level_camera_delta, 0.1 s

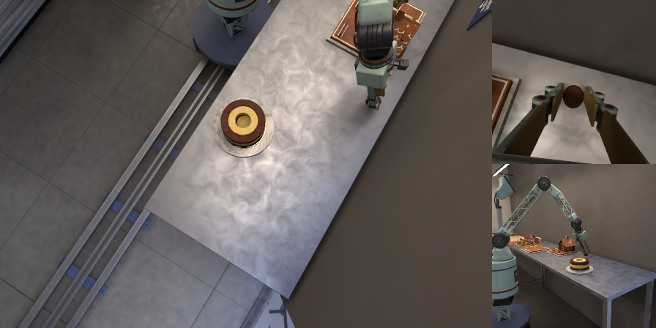R 470 1064 415, 38 91 -18, -41 -1 -91, 44. Base. Camera 1110, 1 99 17, 100 -1 0

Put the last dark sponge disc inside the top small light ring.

R500500500500500500501 B500500500
